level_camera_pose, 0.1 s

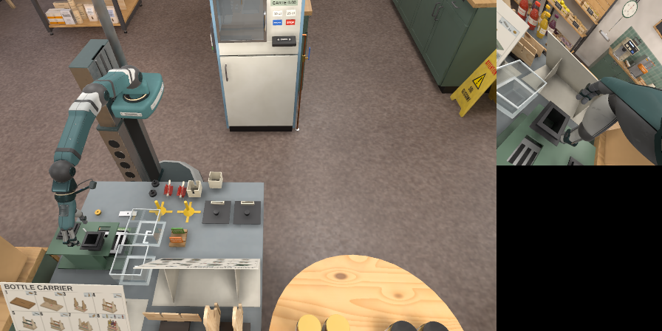R -663 1033 582, -1 100 -2, -6 -2 -100, 73, tips 15 3 125, 24 91 126, 7 91 125. Base. Camera 2067, -4 76 64, 100 5 0
R334758396499600498494498400073t500500500i500500500m500500500 B500500500

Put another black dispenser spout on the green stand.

R335760396499600498495498400074
